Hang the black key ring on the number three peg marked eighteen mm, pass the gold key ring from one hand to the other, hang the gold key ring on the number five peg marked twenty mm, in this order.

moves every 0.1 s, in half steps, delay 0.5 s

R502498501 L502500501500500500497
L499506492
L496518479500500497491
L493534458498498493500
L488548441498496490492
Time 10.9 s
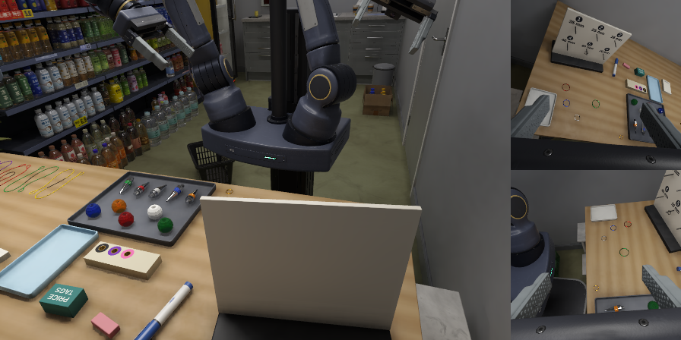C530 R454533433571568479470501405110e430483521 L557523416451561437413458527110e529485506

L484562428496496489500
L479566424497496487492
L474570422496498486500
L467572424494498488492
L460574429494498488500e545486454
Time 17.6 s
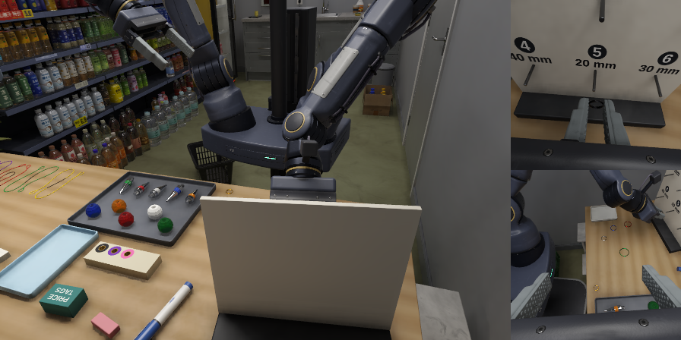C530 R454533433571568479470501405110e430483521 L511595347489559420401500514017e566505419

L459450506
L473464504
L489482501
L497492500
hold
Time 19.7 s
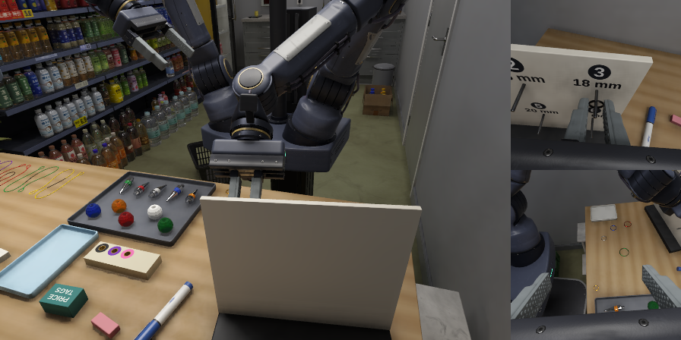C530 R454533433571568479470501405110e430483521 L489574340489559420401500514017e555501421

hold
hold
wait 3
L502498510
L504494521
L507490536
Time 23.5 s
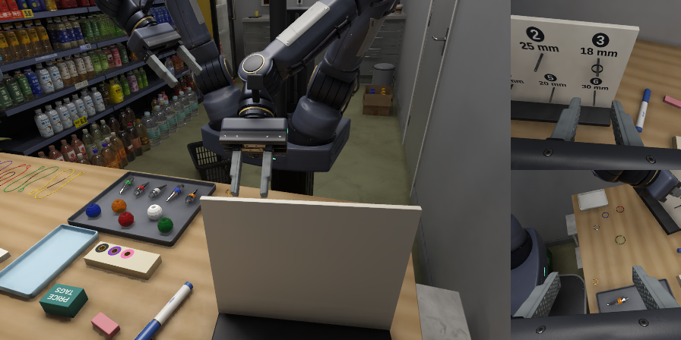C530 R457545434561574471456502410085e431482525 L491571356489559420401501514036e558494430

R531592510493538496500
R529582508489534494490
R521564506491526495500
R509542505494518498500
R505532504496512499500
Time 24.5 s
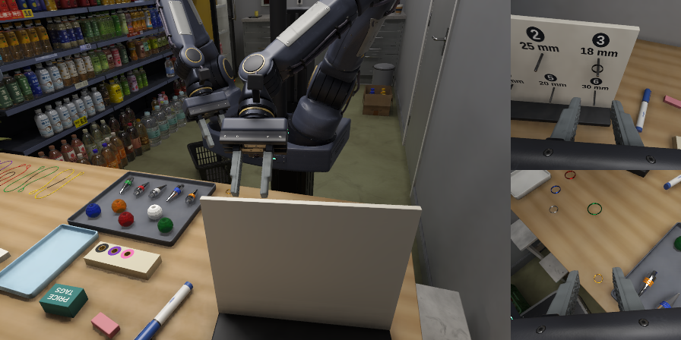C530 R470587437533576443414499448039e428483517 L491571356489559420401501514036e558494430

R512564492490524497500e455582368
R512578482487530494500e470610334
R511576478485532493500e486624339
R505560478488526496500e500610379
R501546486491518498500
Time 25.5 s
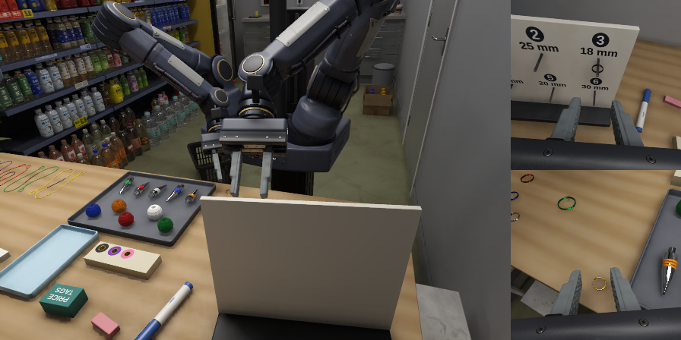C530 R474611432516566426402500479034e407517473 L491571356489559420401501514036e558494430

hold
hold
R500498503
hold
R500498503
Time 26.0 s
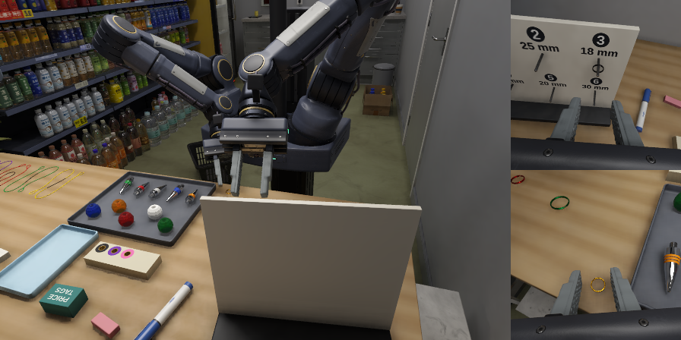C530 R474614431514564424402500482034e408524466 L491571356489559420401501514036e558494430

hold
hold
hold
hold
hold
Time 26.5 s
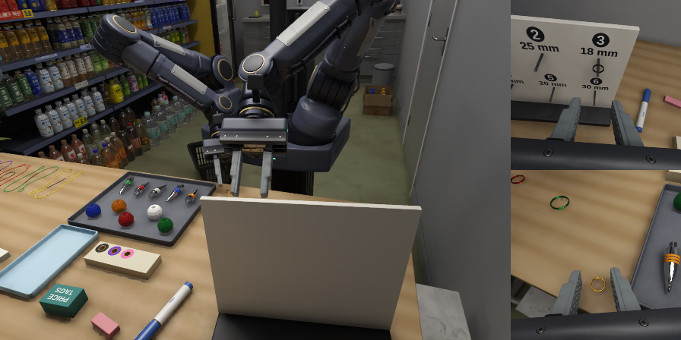C530 R474614431514564425402500482034e408524467 L491571356489559420401501514036e558494430

hold
hold
hold
hold
R500504500
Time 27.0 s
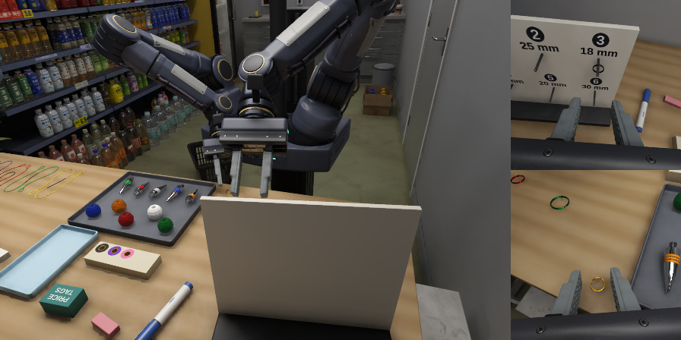C530 R474614431514564425402500482034e408524467 L491571356489559420401501514036e558494430

R501508498
R500512497
R500510497
R500510497
R500508500
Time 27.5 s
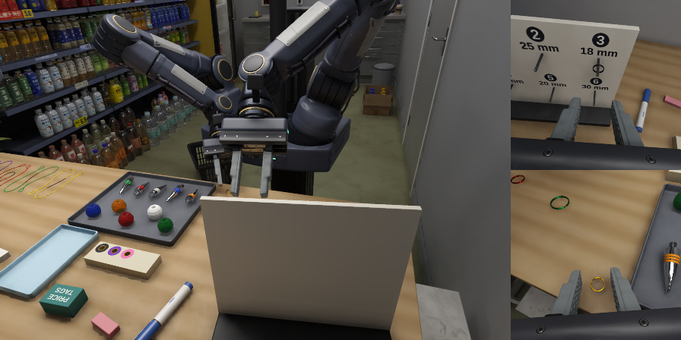C530 R474614431514564425402500482034e408524467 L491571356489559420401501514036e558494430

R500506503
R500504503
R502504501
hold
R502502501
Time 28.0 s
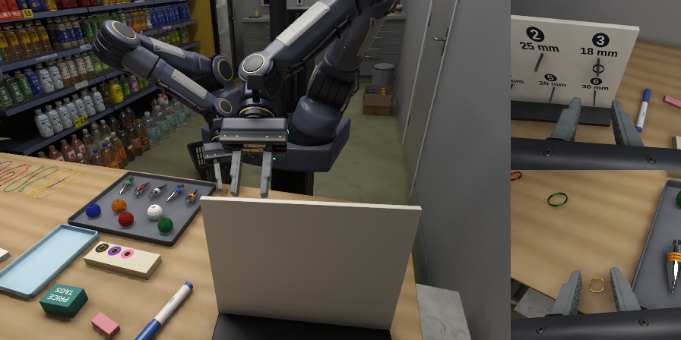C530 R474617430514564425402500482034e408527465 L491571356489559420401501514036e558494430

R500502503
R500502503
R500498503
hold
hold
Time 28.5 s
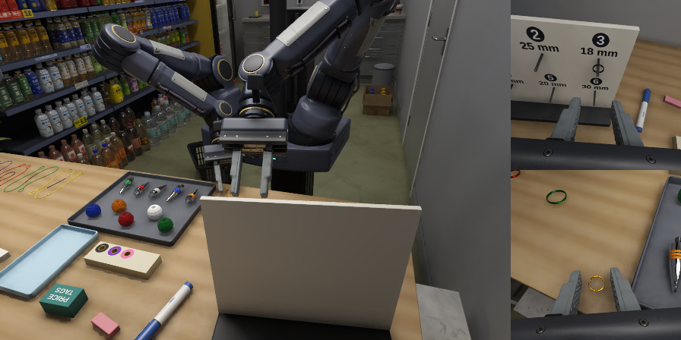C530 R474618430514564425402500482034e408529464 L491571356489559420401501514036e558494430

hold
hold
hold
R500500503500500500481
hold
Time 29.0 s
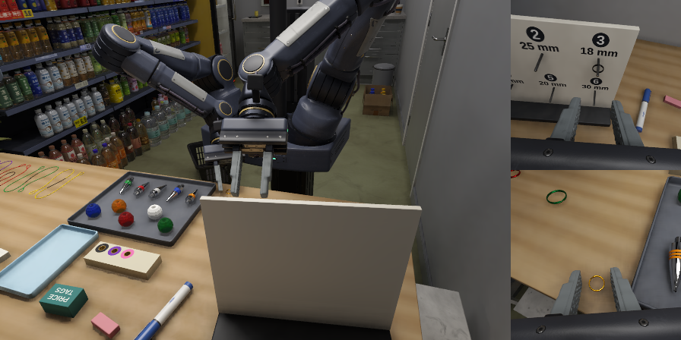C530 R474618430514564425402500482034e408529464 L491571356489559420401501514036e558494430

hold
hold
hold
hold
hold
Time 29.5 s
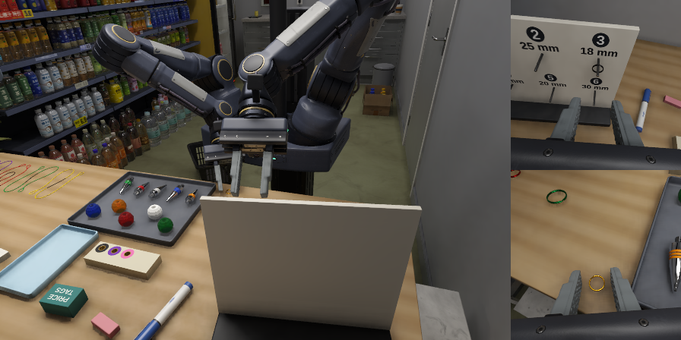C530 R474618430514564425402500482034e408529464 L491571356489559420401501514036e558494430

hold
hold
hold
R500500500500500500495
hold
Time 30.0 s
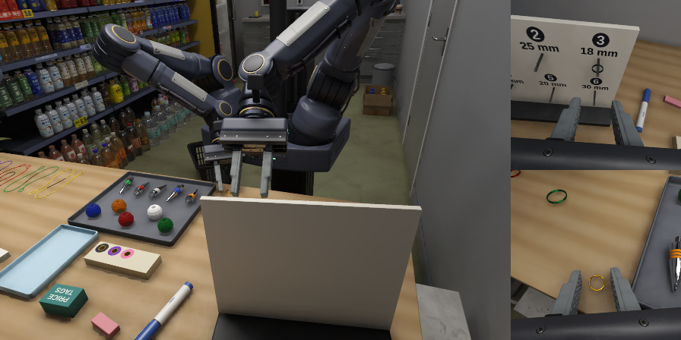C530 R474618430514564425402500482027e408529464 L491571356489559420401501514036e558494430

hold
hold
hold
hold
hold
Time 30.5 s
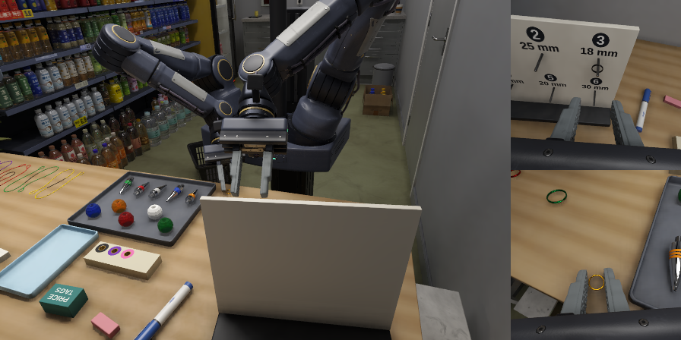C530 R474618430514564425402500482019e408529464 L491571356489559420401501514036e558494430

hold
R501482496501500498500 L499500507502506501500
R502462488502500494500 L497504516500512503500
R504446480504502485500 L497506526502520504500
R503446474506502479500 L498508532502526507500
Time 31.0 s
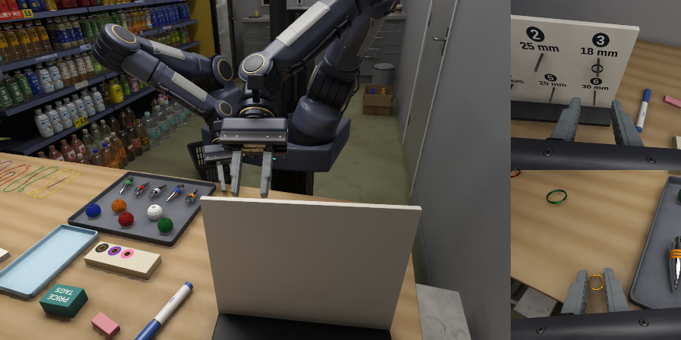C530 R474618430514564425402500482019e408529464 L491571356489559420401501514036e558494430

R505454468510502472500 L497510536504532508500
R507464467511502468500 L496512540504536508500
R507474467513504465500 L494512542504536508500
R505478468513504465500 L496512540504536508500
R506482471512502463500 L496512540504536508500
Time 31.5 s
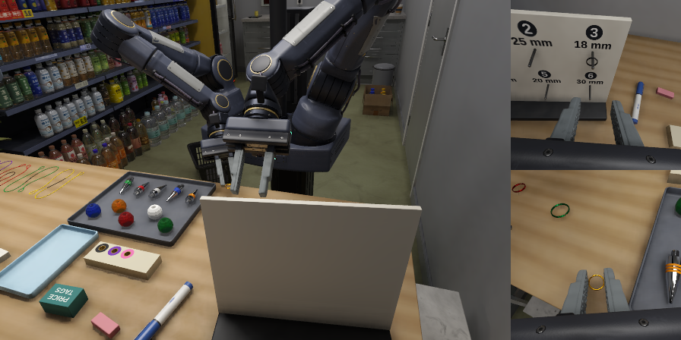C530 R474611427517565426402507483019e407522470 L491572359480560422403498524036e561493431

R506482471512502463500 L496512540504536508500
R506482471513504465500 L496514543505534507500
R506482471513504465500 L497514544505534507497
R506482471512504463500 L497512544504536508497
R504480473512504463500 L497510542504536508500
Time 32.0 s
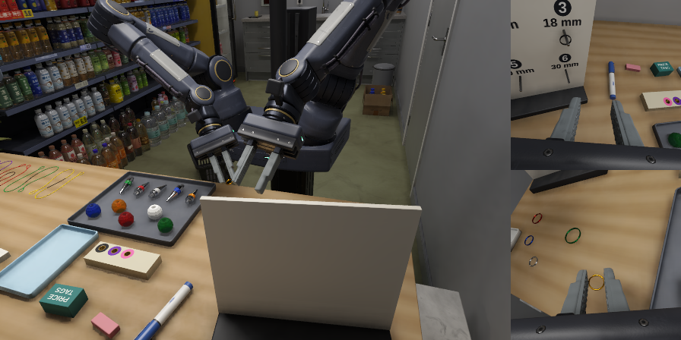C530 R475603418534565432408537489019e400516483 L490575369453559435415491552036e569491438

R504480473513504465500 L497510542504536508500
R504480473513502465500 L499510543504536508500
R506480471512502463500 L500510544504536508500
R504480470512504463500 L499508543504534508500
R503480471513504465500 L498508540504530508500
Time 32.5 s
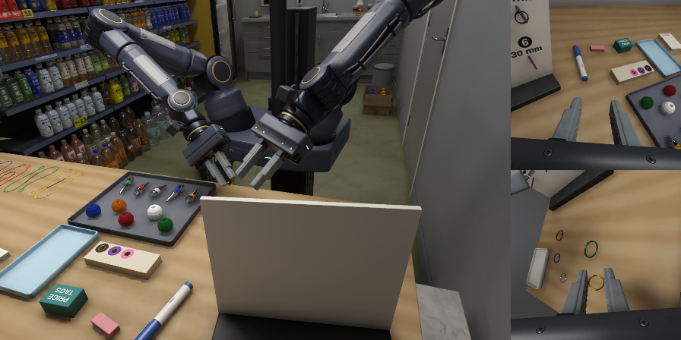C530 R477599410553558438424565497019e394521486 L489579380432558455436483575033e582497437

R503480471513504465500 L499508536502528507500
R504480470513504465500 L501506527502520504500
R502478468512504463500 L501504521502514504500
R503478471511502468500
R502482476510504472500
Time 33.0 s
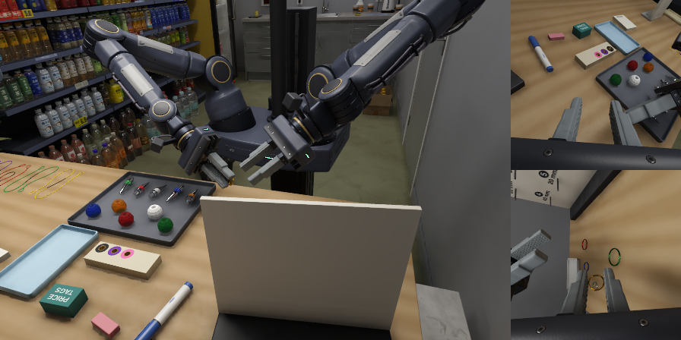C530 R478594402568546443449586508019e391528485 L488582390418554480463477590033e595509434

R501486483508502478500
R499490489504502485500e494524495
hold
R500496500
hold
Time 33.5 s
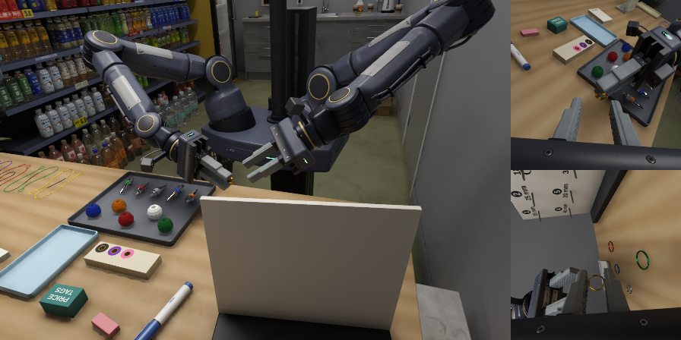C530 R478589394578530445478595520019e390534482 L489583395414551492476475594033e599515432

L500498503500502500500
hold
hold
hold
hold
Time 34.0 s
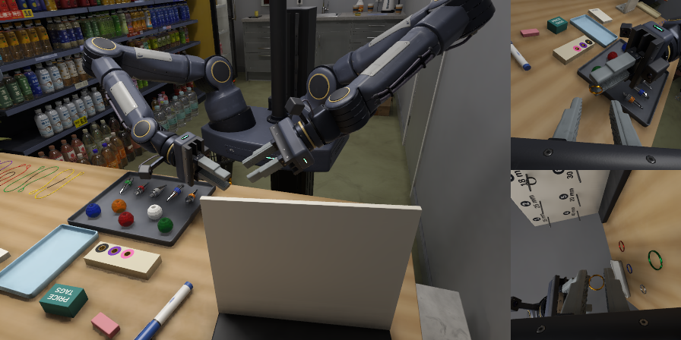C530 R478587392580524445486596523019e389538480 L489583395414551492476475594033e599515432

hold
L499500504
hold
hold
hold
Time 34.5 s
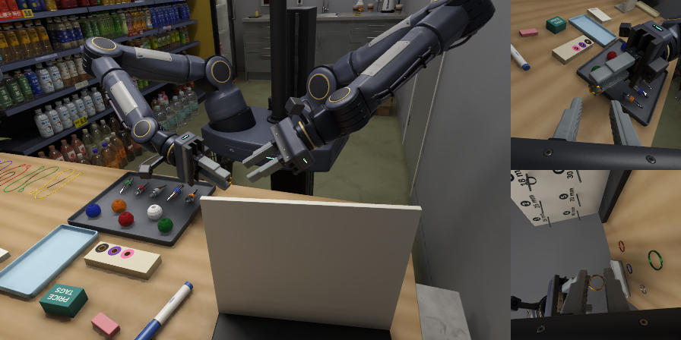C530 R479587392580524445486596523019e389538480 L489583395414551493477475594033e599515432

hold
hold
hold
hold
hold
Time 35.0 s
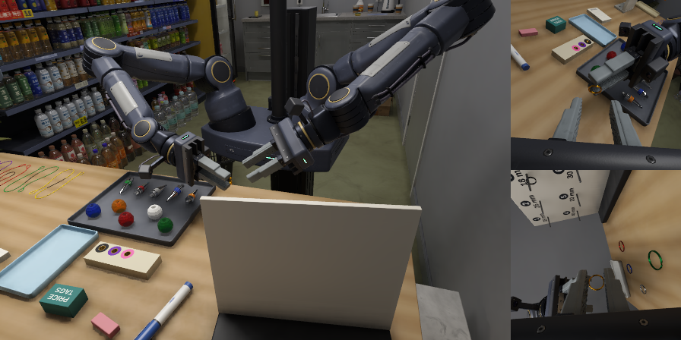C530 R478587392580524445486596523019e389538480 L488583395414551493477475594033e599515431

hold
hold
hold
hold
hold
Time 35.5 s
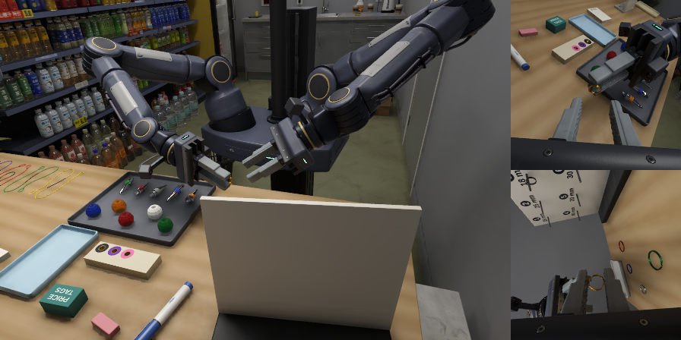C530 R478587392580524445486596523019e389538480 L488583395414551493477475594033e599515431

hold
hold
hold
hold
hold
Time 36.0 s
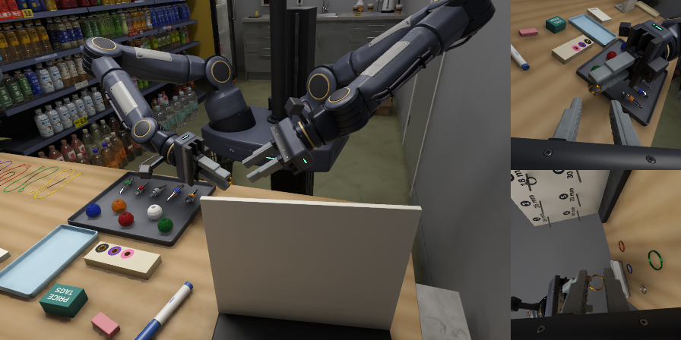C530 R478587392580524445486596523019e389538480 L488583395414551493477475594033e599515431

hold
hold
L487506500
L474512497
L467516496
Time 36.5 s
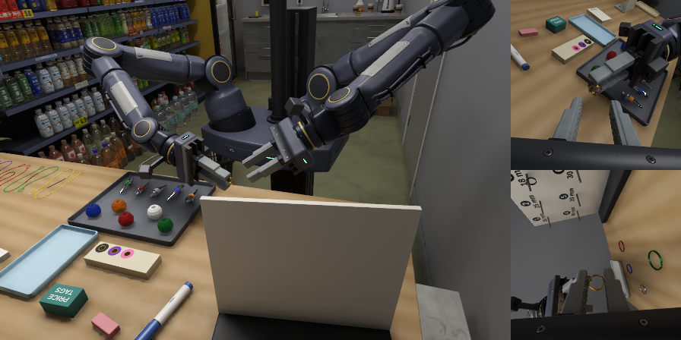C530 R478587392580524445486596523019e389538480 L488583395414551493477475594033e599515431

L470516499500498500500
L477514499
L484508500
L489504501
L489504501
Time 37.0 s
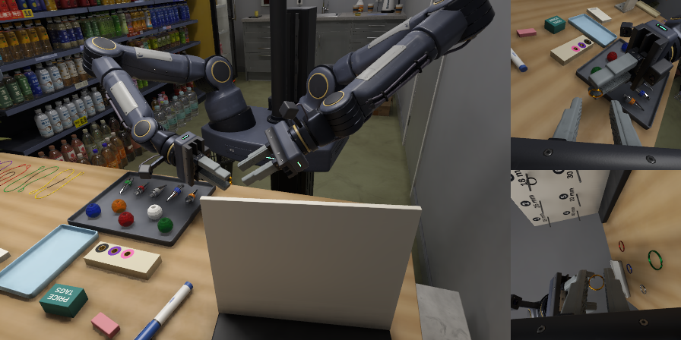C530 R478587392580524445486596523019e389538480 L485585395414551493477475594033e598516429

hold
hold
hold
L500498503500500500483
hold
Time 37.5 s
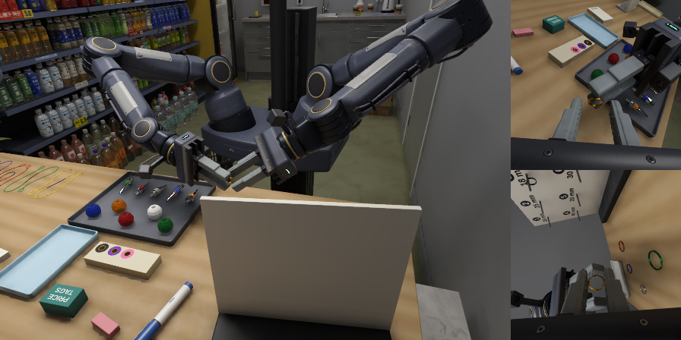C530 R478587392580524445486596523019e389538480 L480588394414551492477474594033e594519423

hold
hold
hold
L500500503500500500494
hold
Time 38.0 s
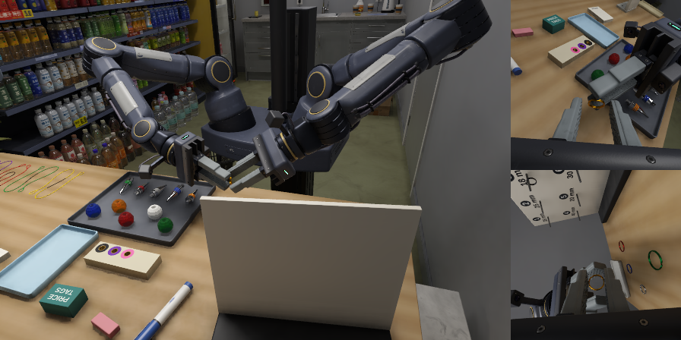C530 R478587392580524445486596523019e389538480 L479588394414551492476474594033e593519422

hold
hold
hold
hold
hold
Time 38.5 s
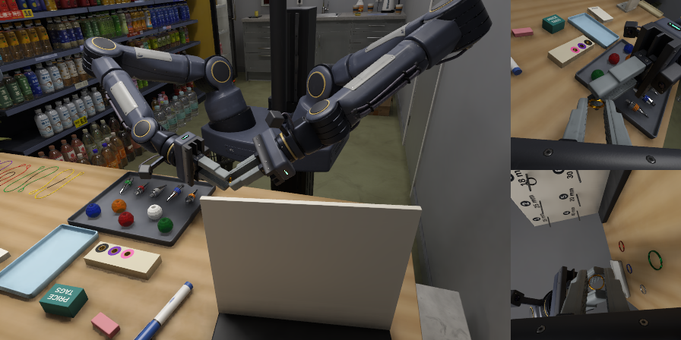C530 R478587392580524445486596523019e389538480 L479589394414551492476474594019e593519422

R502498501501500498517
hold
hold
hold
hold
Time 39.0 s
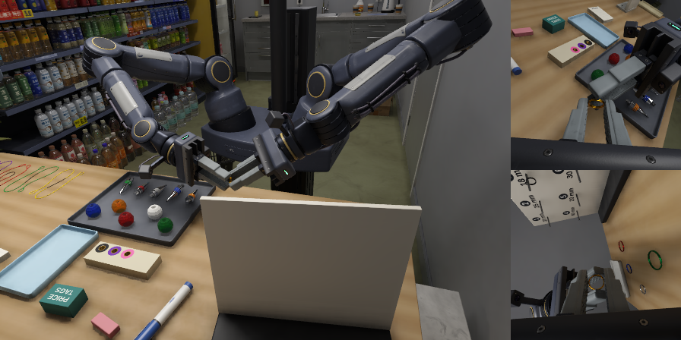C530 R478587392580524445486596523019e389538480 L479589394414551492476474594019e593519422

hold
R495498506
R486496511
R474492520499500502507 L503498497498496499500
R464488528 L510498488497490497500
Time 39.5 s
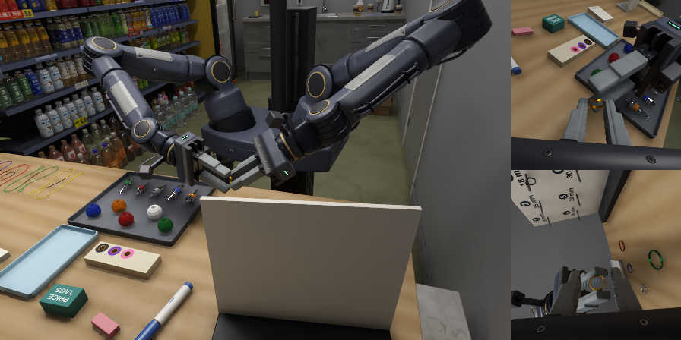C530 R479587392580524445487596523036e389538480 L479589394414551492476474594019e593519422

R454484535500500500524 L519500477498482496500
R442480543 L528502466497474495500
R438480545498500499538 L534504458496468492500
R439480543 L538504453496464492500
R451484535500500500520 L539502452496460492500
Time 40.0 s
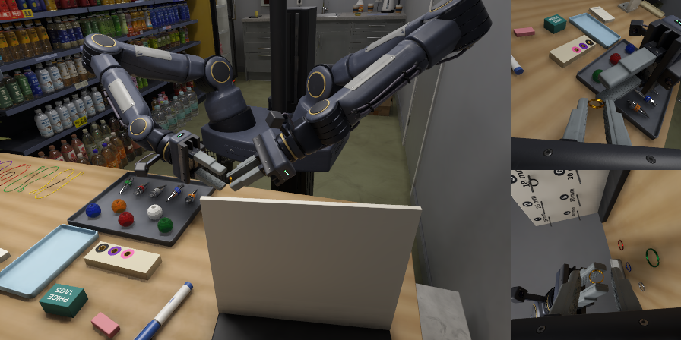C530 R475586394580525445486596523036e388536482 L480589393415552491475475593019e593519422

R464488528e497482536 L542504452495460491500
R482492516 L541502453495462491500
R492496506 L541502453495462491500
L542502454496460492500e466472503
L542504454496460492500
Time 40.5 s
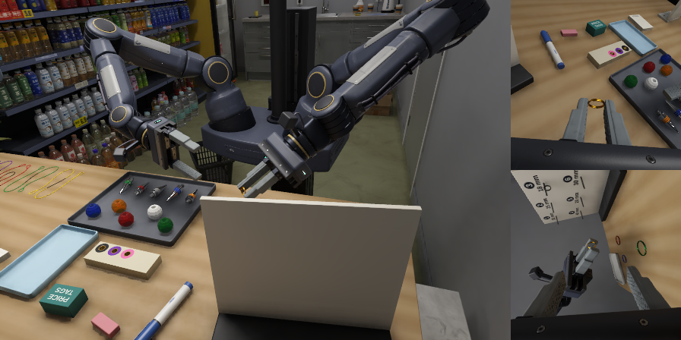C530 R460582404580524444487597523080e385527496 L488590383423556468450479584019e593514426

L541502456495462491500
L542502454495462491500
L544502453495460491500
L542504452496460492500
L538504451496462492500
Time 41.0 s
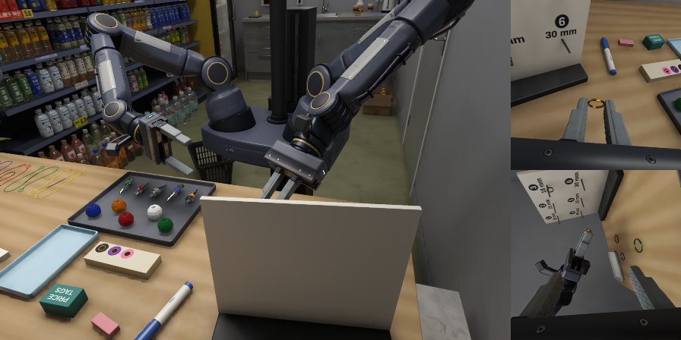C530 R457581407580524444487596523081e385525501 L498591370444559442423487562019e588507429

L532504451496466492500
L523506456496472492500
L510504462497480495500
L503504474498488499500
hold
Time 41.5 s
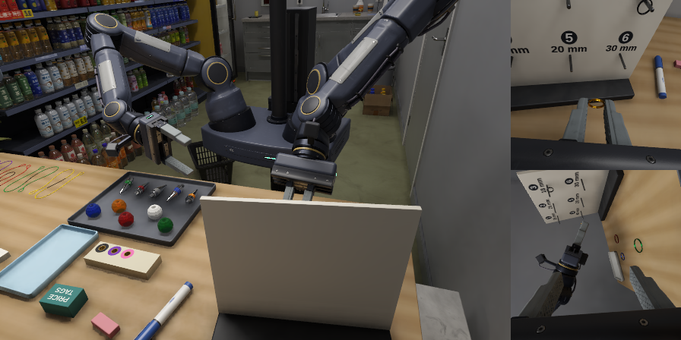C530 R457581407580524444487596523081e385525501 L509592357471560425405495532019e580505426

L500500500500498500500
hold
hold
hold
hold
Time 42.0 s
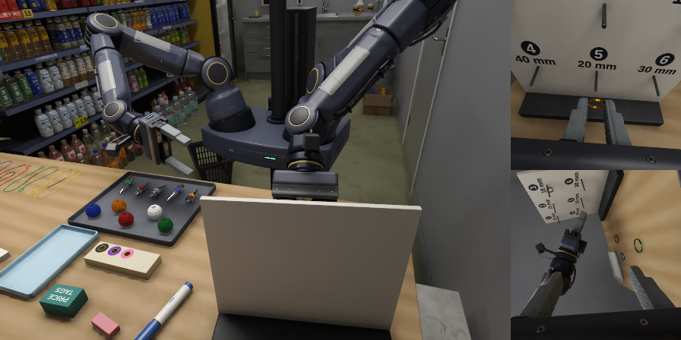C530 R457581407580524444487596523081e385525501 L512593348489559420401500514019e574508419

hold
hold
hold
hold
hold
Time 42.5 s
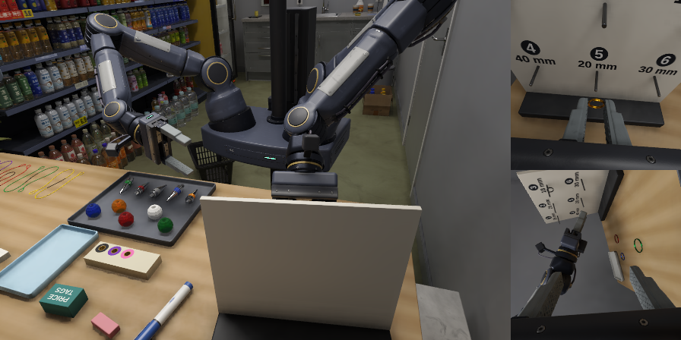C530 R457581407580524444487596523081e385525501 L512593348489559420401500514019e573508419

L499506492
L500514482
L499516476
L497512475
L496504476
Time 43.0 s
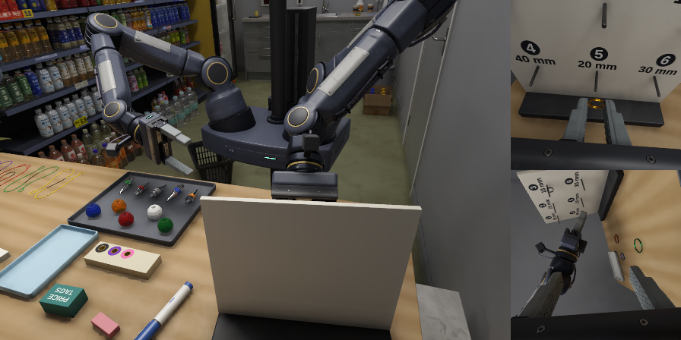C530 R457581407580524444487596523081e385525501 L512593348489559420401500514019e574508419

L496500476
L498498477
L498500477
L500504484
L501508493
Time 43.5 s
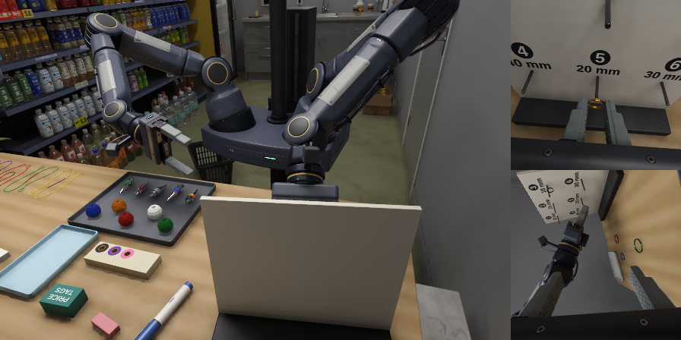C530 R457581407580524444487596523081e385525501 L511597342489559420401500514019e573512416

hold
hold
hold
hold
hold
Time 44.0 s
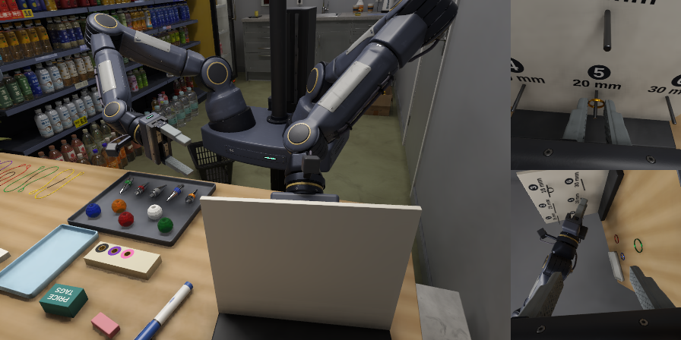C530 R457581407580524444487596523081e385525501 L511597337489559420401500514019e571514413

hold
hold
hold
hold
hold
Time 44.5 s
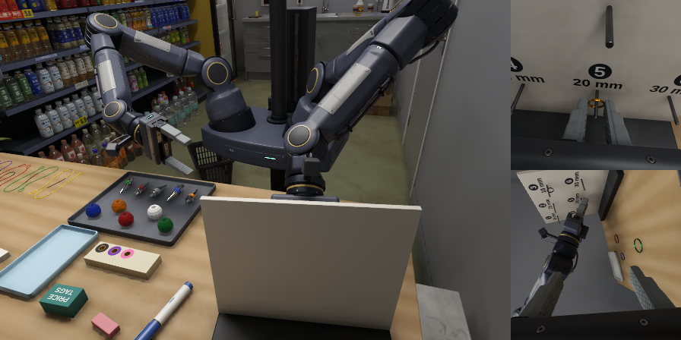C530 R457581407580524444487596523081e385525502 L511598336489559420401500514019e571515413

hold
hold
hold
L499500502500500500515
hold
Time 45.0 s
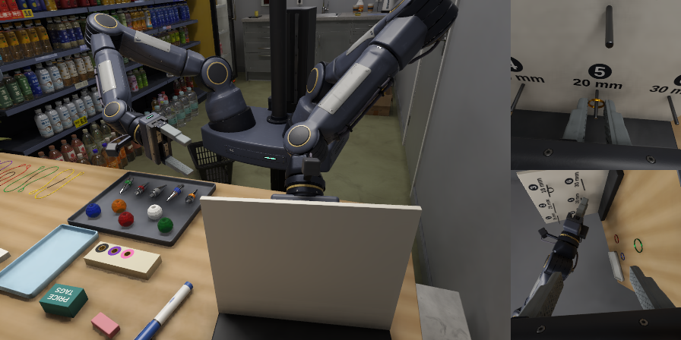C530 R457581407580524444487596523081e385525501 L511598336489559420401500514019e571515413

hold
hold
hold
hold
L502496507
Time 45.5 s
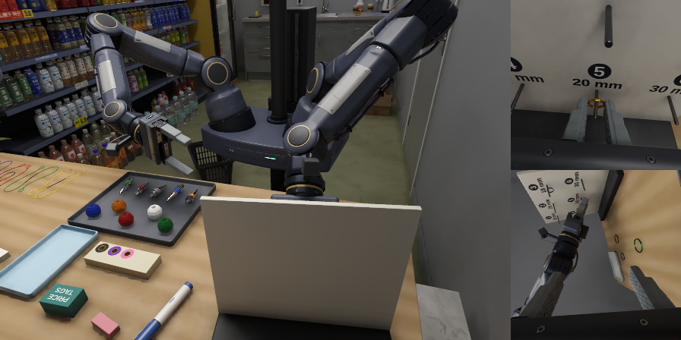C530 R457581407580524444487596523081e385525501 L511598336489559420401500514019e571515413

L504494521
L505490538
L508488553
L509484564500500500511
L510478573
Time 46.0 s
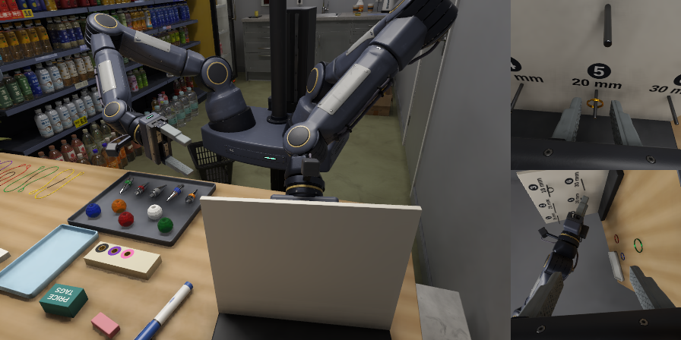C530 R457581407580524444487596523081e385525501 L511598336489559420401500514034e571515413

L509472574500500500535
L508466569
L509462559500500500529
L507468542
L506478528
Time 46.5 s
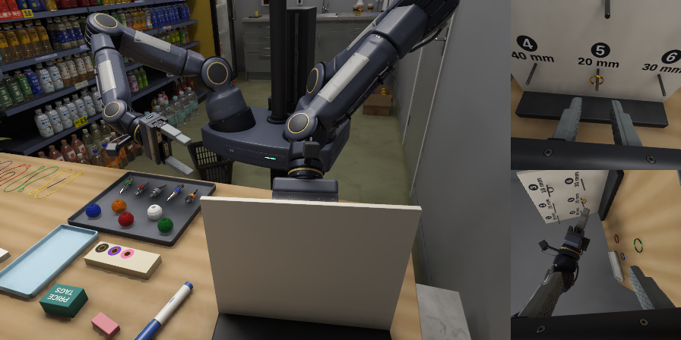C530 R457581407580524445487596523081e385525501 L512595348489559420401500514034e573510417

L501490514
hold
hold
hold
hold
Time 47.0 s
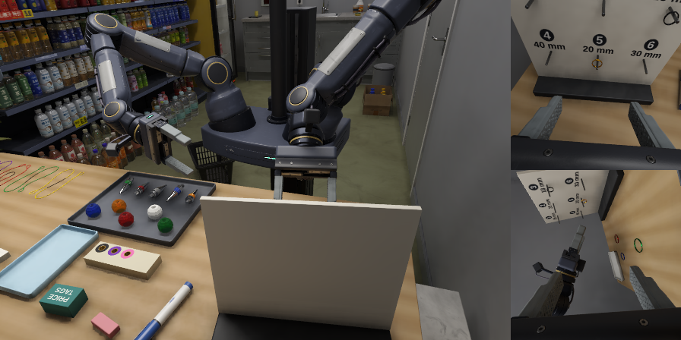C530 R457581407580524445487596523081e385525501 L514588363489559420401500514080e575500428

hold
hold
hold
hold
hold
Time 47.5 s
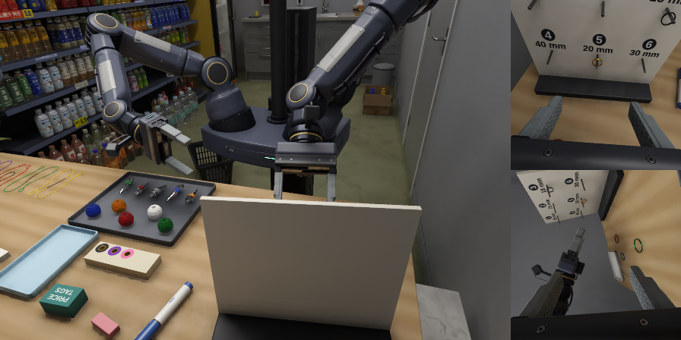C530 R457581407580524444487596523081e385525501 L514587364489559420401500514080e575499430

hold
hold
hold
hold
hold
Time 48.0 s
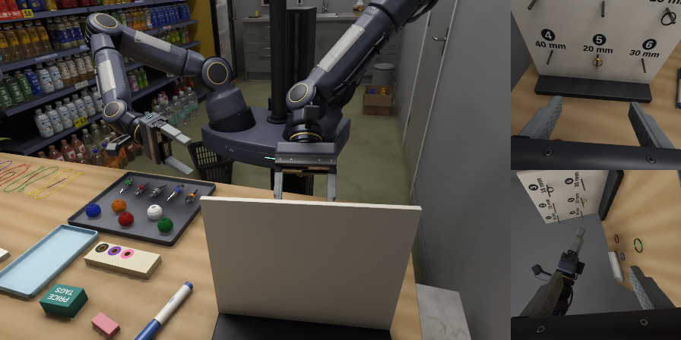C530 R457581407580524444487596523081e385525501 L514587364489559420401500514080e575499430

hold
hold
hold
hold
hold
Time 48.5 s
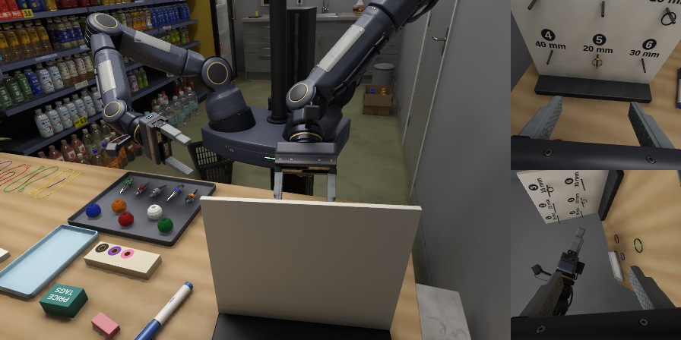C530 R457581407580524444487596523081e385525501 L514587364489559420401500514080e575499430

hold
hold
hold
hold
hold
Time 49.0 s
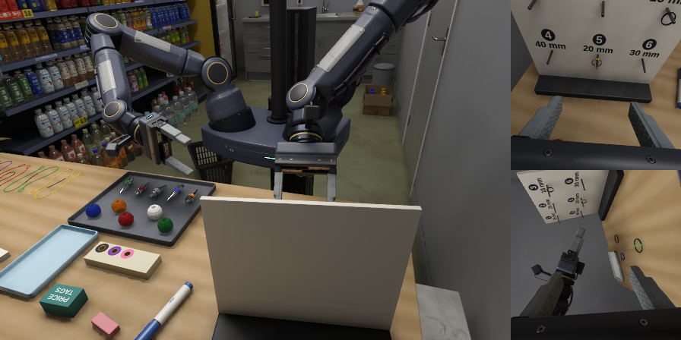C530 R457581407580524444487596523081e385525501 L514587364489559420401500514080e575499430

hold
hold
hold
hold
hold
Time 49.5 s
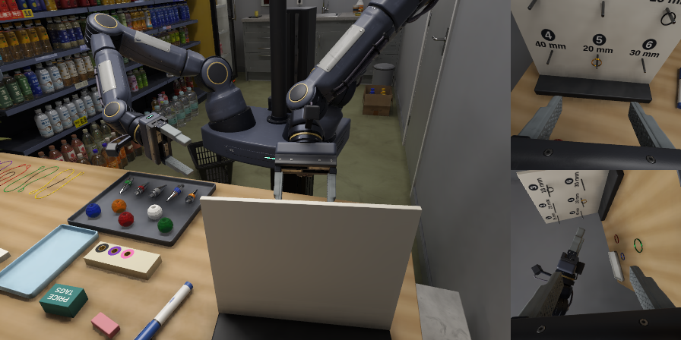C530 R457581407580524444487596523081e385525501 L514587364489559420401500514080e575499430

hold
hold
hold
hold
hold
